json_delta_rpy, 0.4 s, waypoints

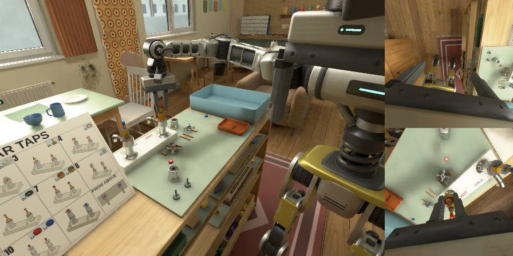R 311 -559 208, 0 1 -100, 96 -27 0, 21. L 404 -1 390, 0 0 -100, 0 -100 0, 110. Base. Camera 649 60 513, -53 -68 -50, -78 63 -4

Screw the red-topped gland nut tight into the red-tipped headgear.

{"right": {"position": {"x": -23.8, "y": -58.0, "z": 14.0}, "rotation": {"roll": -0.2, "pitch": 0.0, "yaw": 28.1}, "grip": 0.00}, "left": {"position": {"x": 0.2, "y": -0.6, "z": -0.4}}, "base": {"forward": -0.2, "left": 0.1, "turn_left": 0.0}}
